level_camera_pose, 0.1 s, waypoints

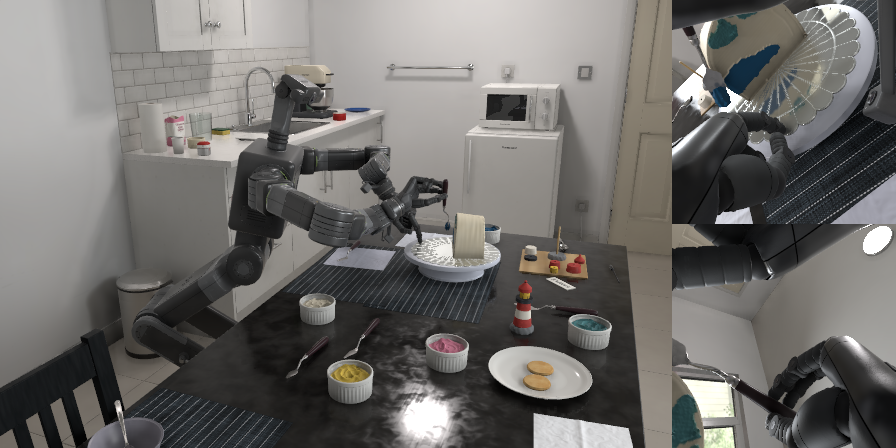R 306 429 1688, 98 -10 -14, 7 -49 87, 9, tips 15 35 124, 24 57 125, 6 59 124, -10 43 56, -22 42 51. L 199 590 1775, 1 100 0, -90 1 43, 0, tips 33 -78 95, 28 -110 121, 6 -40 64, -10 -38 59, -22 -38 54. Base. Camera 664, 0 29 96, 100 2 0
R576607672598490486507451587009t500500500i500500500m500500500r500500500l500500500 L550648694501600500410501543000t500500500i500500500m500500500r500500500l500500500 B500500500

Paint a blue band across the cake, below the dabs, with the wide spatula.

R570610670596485478513454588000t502514495i498492497m500494498l501500500 L550648694500600501410500543000t501500501i501502500l500501500
